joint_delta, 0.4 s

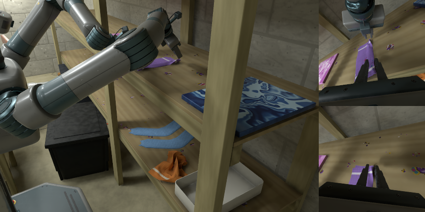R joints 124 29 -108 84 -84 54 70, 802 -110 535, 64 28 -72, -5 -91 -41, 23. L joints 140 -6 -110 103 81 -82 -91, 611 -101 532, 83 18 -52, -6 -91 -41, 24. Torso joints 468. Base. Camera 66 -1037 878, 49 73 -47, 83 -56 0

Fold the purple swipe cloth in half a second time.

R499480553421602610221500 L525642553600517538499507 B500500500
